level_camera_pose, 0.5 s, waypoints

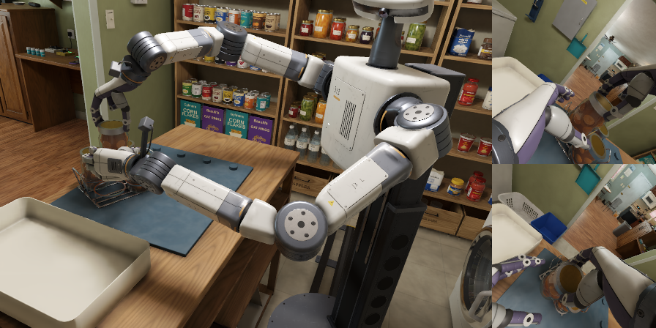R -325 352 875, 0 100 0, -96 0 30, 65, tips 17 6 125, 23 87 126, 6 86 125, -10 43 56, -22 42 51. L -305 403 816, -23 26 94, 97 0 23, 95, tips 15 9 124, 21 -102 125, 4 -102 126, -13 -103 122, -28 -101 104. Base. Camera 623, 4 45 89, 100 -8 0
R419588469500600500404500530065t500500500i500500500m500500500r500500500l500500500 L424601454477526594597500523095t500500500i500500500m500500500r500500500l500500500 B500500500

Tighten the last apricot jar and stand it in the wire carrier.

R410587476500600500400500506051t500535494i499483499m500483497l501500500 L449599439476526594597500524096i500500501
